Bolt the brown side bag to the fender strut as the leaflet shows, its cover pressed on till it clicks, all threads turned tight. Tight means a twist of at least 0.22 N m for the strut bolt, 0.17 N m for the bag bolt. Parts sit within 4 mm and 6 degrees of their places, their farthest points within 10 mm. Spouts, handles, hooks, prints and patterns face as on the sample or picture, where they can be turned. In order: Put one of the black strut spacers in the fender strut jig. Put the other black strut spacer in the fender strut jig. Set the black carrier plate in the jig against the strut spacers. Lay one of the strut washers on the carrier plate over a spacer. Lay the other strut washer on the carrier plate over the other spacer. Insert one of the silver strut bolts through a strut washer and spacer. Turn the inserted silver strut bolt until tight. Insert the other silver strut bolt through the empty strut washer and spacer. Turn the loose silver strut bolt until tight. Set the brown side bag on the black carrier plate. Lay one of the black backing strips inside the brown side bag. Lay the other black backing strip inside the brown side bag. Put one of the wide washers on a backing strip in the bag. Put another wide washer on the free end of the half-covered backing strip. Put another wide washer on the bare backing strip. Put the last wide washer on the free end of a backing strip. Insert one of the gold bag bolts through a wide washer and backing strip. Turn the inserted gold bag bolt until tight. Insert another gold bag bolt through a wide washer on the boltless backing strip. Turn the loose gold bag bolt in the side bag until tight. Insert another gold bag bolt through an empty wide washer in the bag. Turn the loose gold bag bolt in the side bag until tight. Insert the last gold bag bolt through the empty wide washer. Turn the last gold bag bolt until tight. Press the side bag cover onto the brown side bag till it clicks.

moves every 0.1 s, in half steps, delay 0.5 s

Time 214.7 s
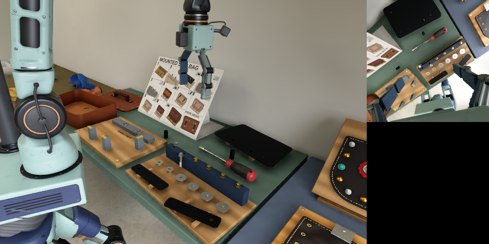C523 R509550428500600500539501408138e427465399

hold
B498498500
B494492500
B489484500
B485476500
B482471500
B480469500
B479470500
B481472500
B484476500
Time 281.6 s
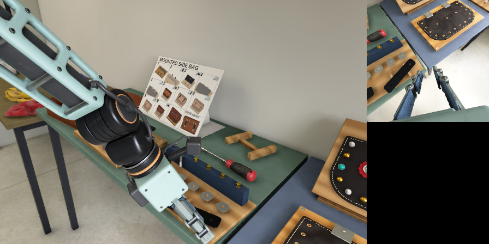C523 R509592343551586510537489408034e423471298

hold
hold
hold
R500500500
hold
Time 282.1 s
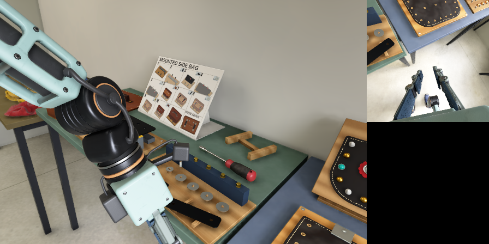C523 R500589323541590490546470416034e417468291

B500501500
B501504500
B502507500
B502510500
B502513500
B503516500
B504518500
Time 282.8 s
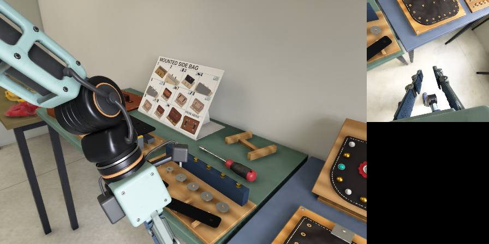C523 R499589321541590488546468417034e417468291

B505520500
B505523500
B505525500
B505527500
B506529500
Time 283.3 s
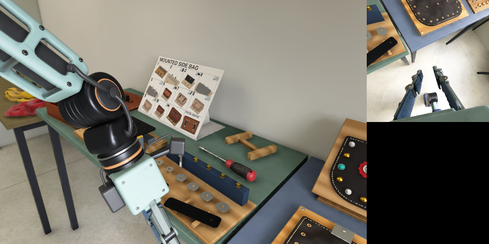C523 R498589327541590488546468417034e415468297

B507532500
B507533500
B507535500
B507536500
B508537500
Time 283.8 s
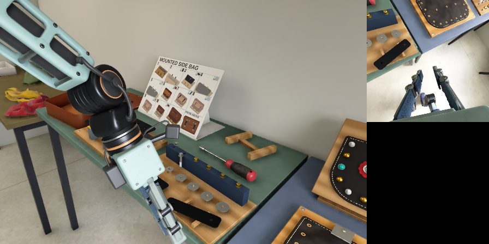C523 R495589340541590488546468417034e413468310

B508538500
B508538500
B508539500
B509540500
B509540500
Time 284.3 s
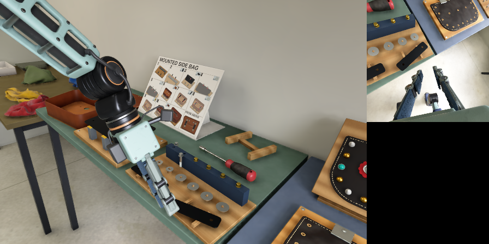C523 R492589359541590488546468417034e409468329

B508539500
B508538500
B508539500
B508538500
B507536500
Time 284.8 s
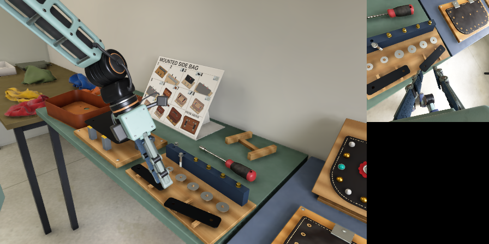C523 R488589380541590488546468417034e406468350

B507535500
B507534500
B507533500
B507531500
B506529500
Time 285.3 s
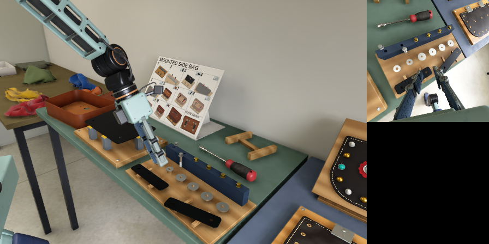C523 R484589402541590488546468417034e402468372

B506528500
B505525500
B505523500
B504520500
B504518500
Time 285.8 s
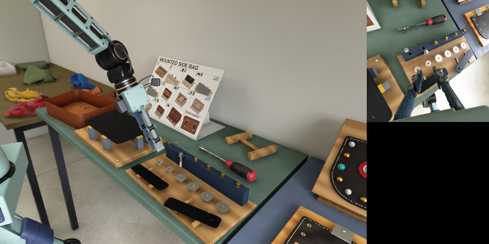C523 R480589420541590488546468417034e398468390

B503515500
B502512500
B502509500
B502507500
hold
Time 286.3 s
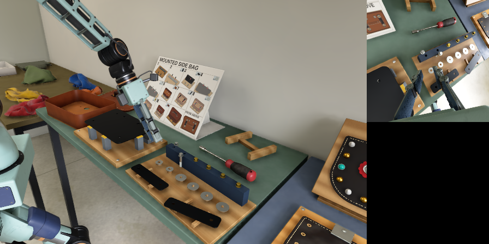C523 R478589433541590488546468417034e396468403

hold
hold
R503504491501498507500
R505510483503494514500
R511516472504492521500
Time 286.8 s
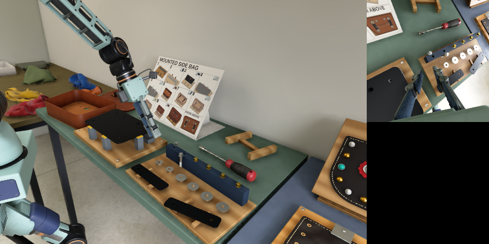C523 R477589439541590488546468417034e394468410

R515518464506490528500
R518520462507488532500
R517522460509486534500
R514524463507486532500
R512524467506486528500
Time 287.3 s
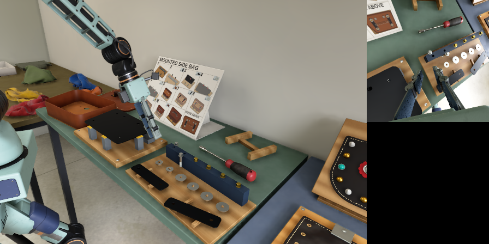C523 R477590438536593489549471418034e396468409

R508528477504492518500
R504530484503496508500
R501518493
hold
hold
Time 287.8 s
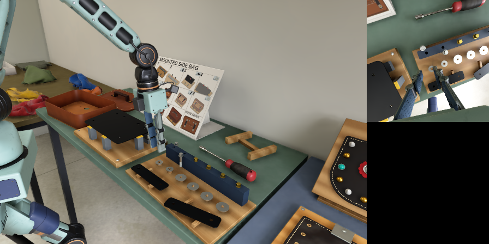C523 R481595428508600498563493423034e410473403

hold
R500512500
R500524500499500499500
R501526501
R501518501
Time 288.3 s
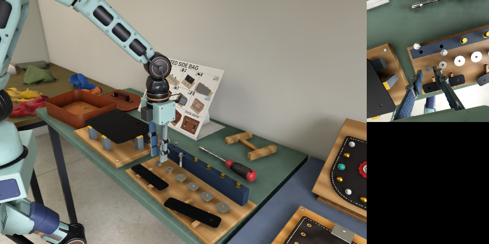C523 R483601424499600501567501426034e418476401

R500508500
hold
hold
hold
hold
